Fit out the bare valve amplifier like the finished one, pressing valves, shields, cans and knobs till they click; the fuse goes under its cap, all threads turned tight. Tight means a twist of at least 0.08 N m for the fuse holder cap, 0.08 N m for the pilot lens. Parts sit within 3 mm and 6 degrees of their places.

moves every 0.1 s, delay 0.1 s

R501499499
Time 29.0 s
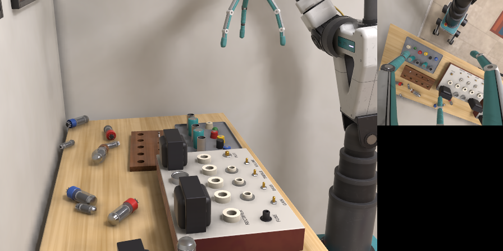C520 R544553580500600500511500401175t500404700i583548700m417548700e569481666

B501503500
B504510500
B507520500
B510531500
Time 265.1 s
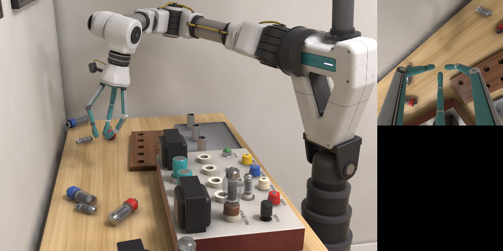C520 R443613548474596491577526558023t500477700i518510700m492505700e490546639

R529512481476458516500
R526513483472461514500
R520512488471467510500
R513510491474474507500
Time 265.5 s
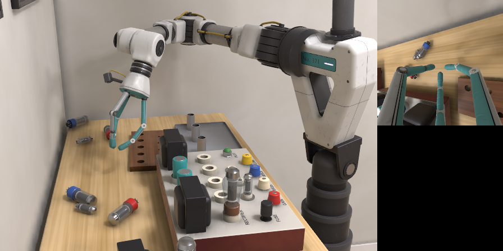C520 R453617538472583452533555577023t500477700i518510700m492505700e504555656

R508509493476480505500
R506510494478482504500
R505512495479483502500
R504513495479484501500
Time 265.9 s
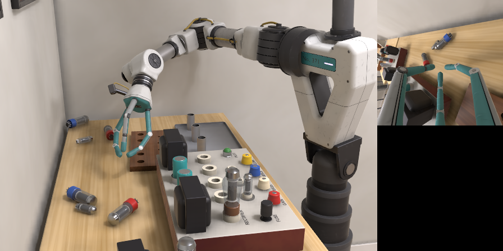C520 R459620533486564424508577563023t500477700i518510700m492505700e515560663

R504514495479485500500
R503516495480486499500
R503517495481487499500
R502513496486491499500
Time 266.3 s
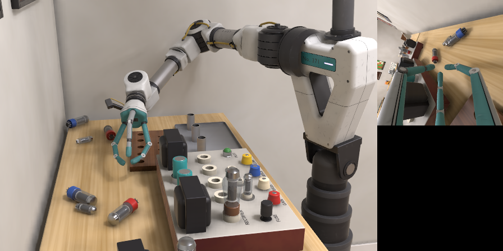C520 R461624531502544410498590544023t500477700i518510700m492505700e513562662

R501506497
hold
hold
hold
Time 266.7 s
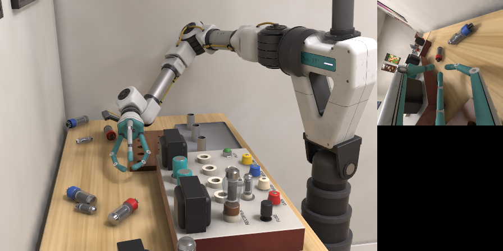C520 R462627529510532406496595532023t500477700i518510700m492505700e509563659

hold
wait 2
R501497499
hold
hold
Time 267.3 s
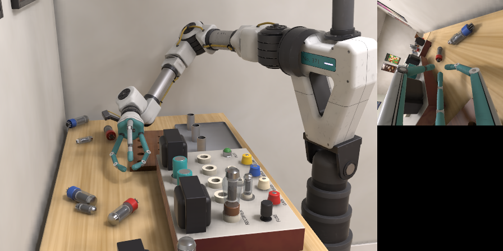C520 R462627529510532406496595532023t500477700i518510700m492505700e509563659

hold
R498498505502502497500t500503500m491505500
R494497511505504493500t500501500i502501500m488506500
R488494521511507486500m490505500
R483492530516510480500t500498500
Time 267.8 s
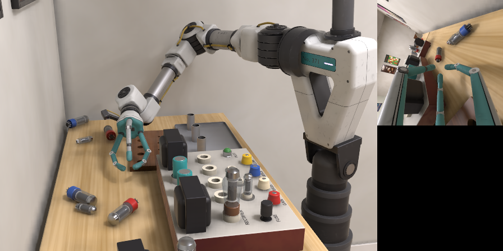C520 R461627531509534406500594534027t500479700i518511700m485509700e509563659

R479491537519513476500
R477492540520516475500
R477492541521519475500
R476492541521520475500
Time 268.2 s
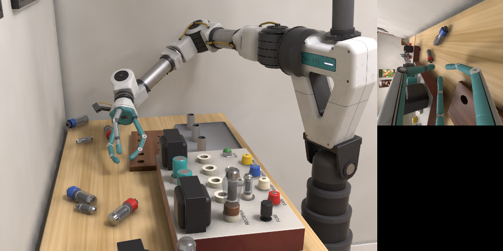C520 R455626541508548413524584548033t500477700i520511700m480511700e513561662

R476492541521522476500
R476493541521523478500
R477494540521525479500
R477493540520526481500
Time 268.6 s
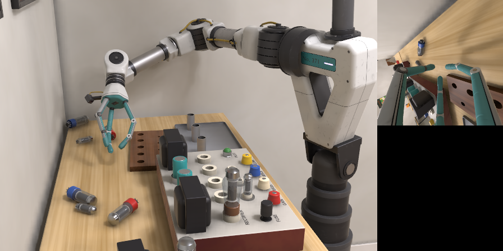C520 R446625556504566425559559556033t500477700i520511700m480511700e514560663

R477493539520527482500
R476494540519528483500
R476495539519529485500
R476496539519530487500
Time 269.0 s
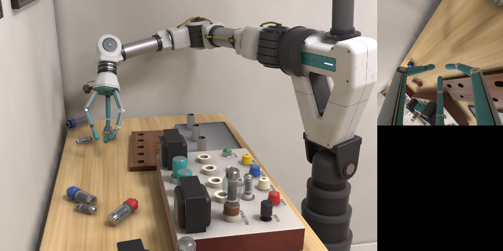C520 R436624574501583444587527541033t500477700i520511700m480511700e512559661

R477497539519531489500
R477497539518532491500
R477499539518533492500
R477500539517533494500
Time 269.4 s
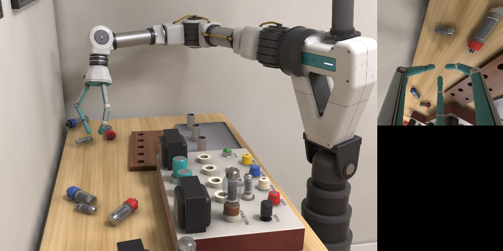C520 R427624589497593464599507509033t500477700i520511700m480511700e508557658

R478504537517533496500
R480507534515531498500
R486509525512524499500
R491509515509517500500e491495493
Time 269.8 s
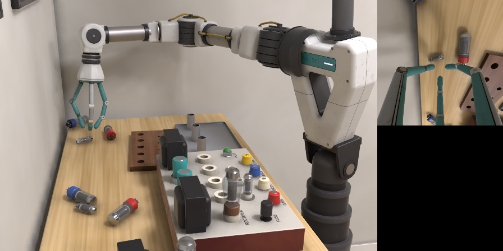C520 R418626604493599485596503471033t500477700i520511700m480511700e504556655

R497506508e494495496
R500502502503504501500
hold
hold
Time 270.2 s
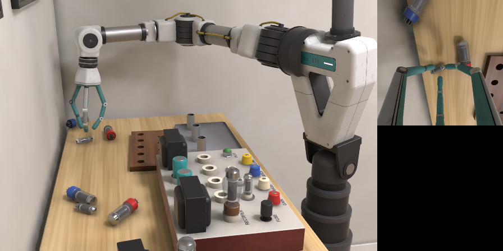C520 R415629608492599494590505457033t500477700i520511700m480511700e502555653

R501498500500500500500
hold
hold
R502499499
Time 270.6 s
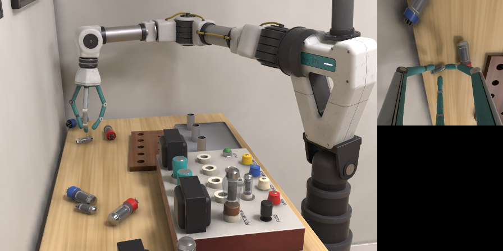C520 R415629609491599495590506457033t500477700i520511700m480511700e502555653

hold
R503499499
R505503498500499500500
R508508496499498500500
R508516496499498500500
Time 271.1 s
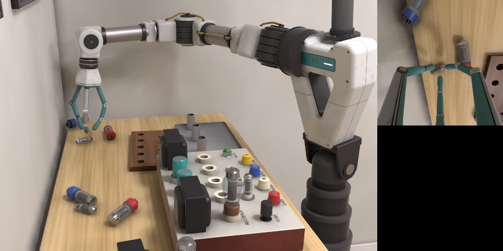C520 R416630608491599495590506458033t500477700i520511700m480511700e502555653

R506520497499498500500
R504519498
R503514499
hold
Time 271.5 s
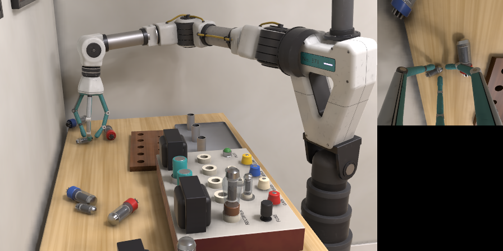C520 R418637607492599494591505459033t500477700i520511700m480511700e503556654

R502502500
hold
hold
hold
Rt500502501m502499501
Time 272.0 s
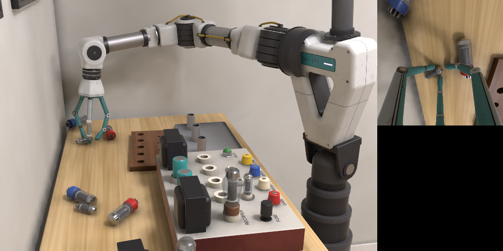C520 R418638607492599493591505460033t500477700i520511700m480511700e503556654

hold
hold
Rt500502501m502499501
Rm502499500
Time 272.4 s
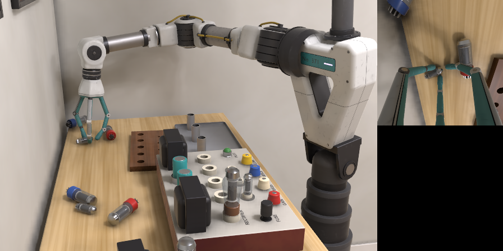C520 R418638607492599493591505460030t500479701i520511700m482510701e503556654

Rt500503500m503498500
Rt500504500m503498500
Rt500504500m503498500
Rt500504499m503498499
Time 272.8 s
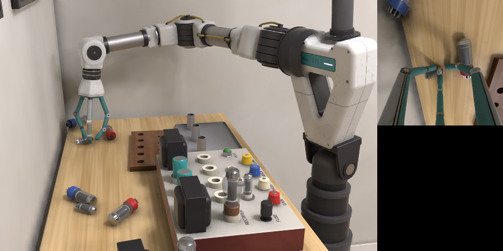C520 R418638607492599493591505460026t500482702i520511700m485509701e503556654

Rt500505499m504497499
Rt500505499
Rt500505499m503497499
Rt500505499
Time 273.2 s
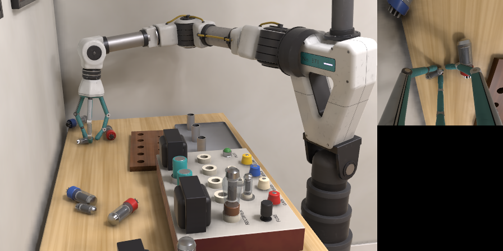C520 R418638607492599493591505460025t500484701i520511700m485510702e503556654

Rt500505499
R501492499
R501481499
R501466499
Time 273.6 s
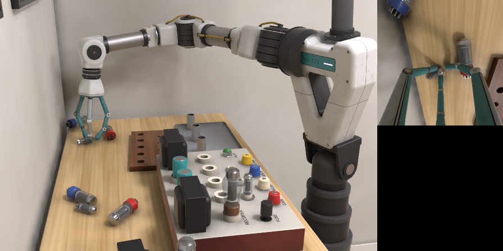C520 R418637607492599493591505460024t500486701i520511700m485511702e503556654

R502451499501500499500
R504443495501504498500
R507441488501511498500
R513450475501519497500
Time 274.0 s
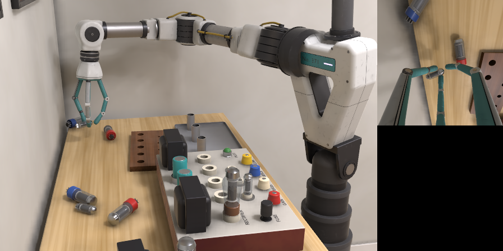C520 R418621606493600494590504457024t500486701i520511700m485511702e502554654

R521463461500525497500e490489491
R526477450500528497500e488490488
R529486444499529497500e487491487
R530493443499529497500e485493485
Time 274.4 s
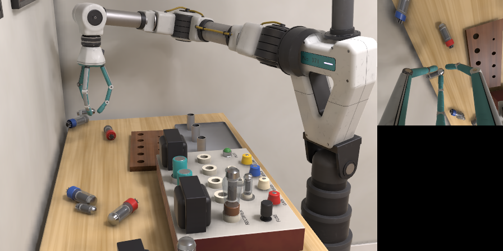C520 R425609593494600496574502433024t500486701i520511700m485511702e499551651

R529498443499529498500e484493484
R529500443499529498500e483493482
R530502442499528498500e482493479
R530503442499528498500e481493476
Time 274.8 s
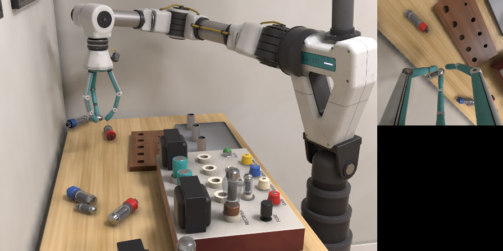C520 R434609573495600497547500412024t500486701i520511700m485511702e494548645

R529505442499527498500e481492474
R529507443498527496500e480493471
R528508444497527493500e480495469
R526509444494527488500
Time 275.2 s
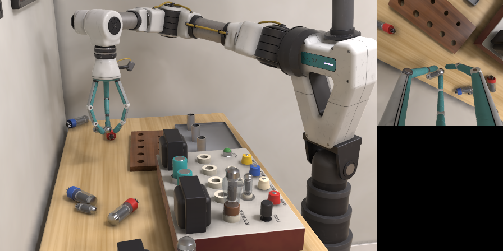C520 R444611553498600497516498401024t500486701i520511700m485511702e487544635

R524510446489527482500
R523512448482526475500
R521514452475526470500
R519516457469524467500
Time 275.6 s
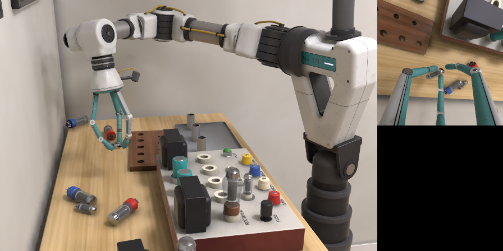C520 R454615533518597482482485403024t500486701i520511700m485511702e481546626

R517518463465522467500
R516522469462520469500
R515525473460518471500
R512528478463516476500e519544522
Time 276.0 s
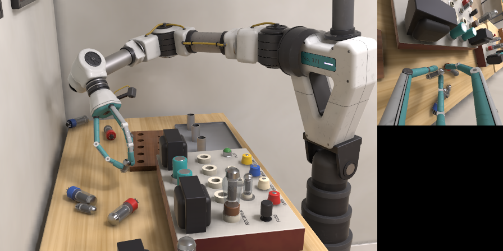C520 R462620517542568440449463423024t500486701i520511700m485511702e484560632

R509528484470513482500
R505523490480509489500
R504513496489505494500
hold
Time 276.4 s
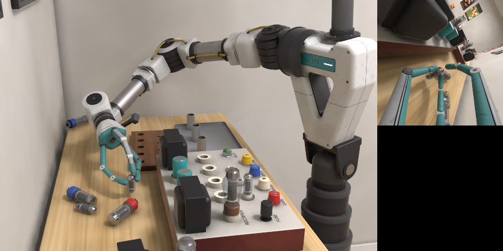C520 R465627510543535417431454445024t500486701i520511700m485511702e489574637

R502500499
hold
R501499499500500501500
R501499500
R502501500499499503500
